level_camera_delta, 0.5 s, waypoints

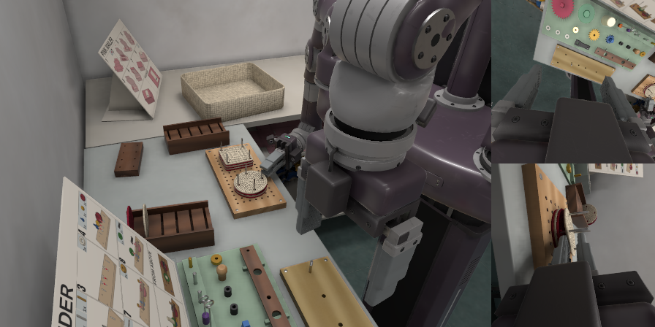R 64 661 907, -65 15 -75, -10 -99 -11, 15. L 99 298 269, 0 100 0, -51 0 86, 94. Base. Camera 718, 0 58 82, 100 -1 0

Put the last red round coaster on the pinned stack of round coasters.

R486445490503501488505 L500500500500500500500 B500500500
